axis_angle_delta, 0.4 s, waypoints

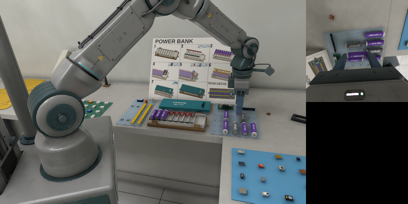R 649 170 67, 1 0 -100, -46 -89 0, 64. Base. Camera 221 -528 501, 13 88 -46, 98 -19 -8

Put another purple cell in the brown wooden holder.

position: -16.0 4.8 0.0; rotation: 0.00 1.00 -0.03 0.2; gripper: 5.5
base: 0.0 0.0 0.0
